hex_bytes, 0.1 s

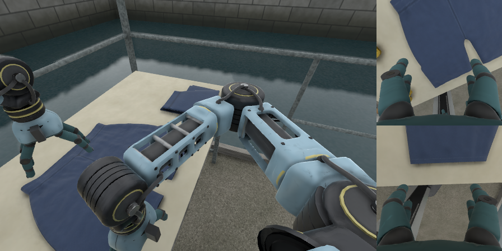R -98 440 122, 0 100 0, 37 0 93, 112, tips 19 -66 131, 19 66 131, -19 66 131, -19 -66 131. L -330 362 296, 0 100 0, 81 0 58, 112, tips 19 66 131, 19 -66 131, -19 -66 131, -19 66 131. Base. Head -36 41. Camera 600, 0 66 75, 100 0 0

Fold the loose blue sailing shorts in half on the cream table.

8008008008008008000008008008008008008008008008008008008008008008008008008000008008008008008008008008008008008008008E483579D800800
